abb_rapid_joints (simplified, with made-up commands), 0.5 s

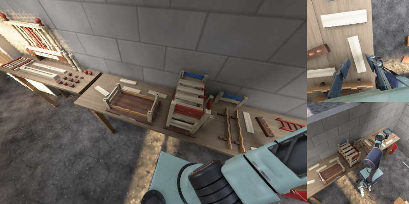R joints 45 49 -14 86 14 47 16, 360 -463 79, 0 -1 -100, -98 -17 0, 60. Torso joints 405. Base. Camera -10 161 713, 57 21 -80, 35 -94 0
MoveAbsJ [45.2,48.7,-13.9,85.7,14.3,46.8,15.7], v10, fine, tool0;
g_MoveTo 60.0;
Set_torso [404.6];
Set_base [0.0,0.0,0.0];

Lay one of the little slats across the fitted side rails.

MoveAbsJ [45.3,50.9,-13.5,86.1,15.0,44.4,15.9], v40, fine, tool0;
Set_base [0.0,0.3,0.0];
